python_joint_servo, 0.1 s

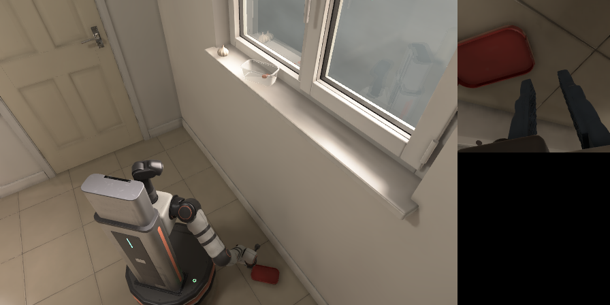R joints -42 42 79 56 -29 162, 135 -448 115, 21 1 -98, -3 100 0, 30. Torso joints 280. Camera -607 -604 1833, 67 22 -71, 25 -97 -6
arm.servo_j([-0.734, 0.734, 1.377, 0.980, -0.501, 2.825])
arm.gripper.move(0.030)
torso.move(0.280)

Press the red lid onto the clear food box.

arm.servo_j([-0.763, 0.755, 1.408, 0.973, -0.494, 2.860])
torso.move(0.255)
